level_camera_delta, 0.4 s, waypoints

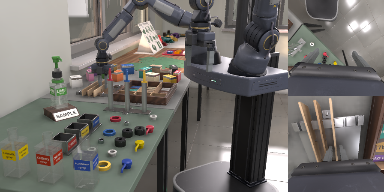R -221 462 1694, 0 100 0, 96 0 -27, 22. L 194 236 1143, 0 100 0, 49 0 -87, 110. Base. Camera 495, 0 29 96, 100 0 0

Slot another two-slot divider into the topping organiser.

R500501499500499500478 L500500500500500500500
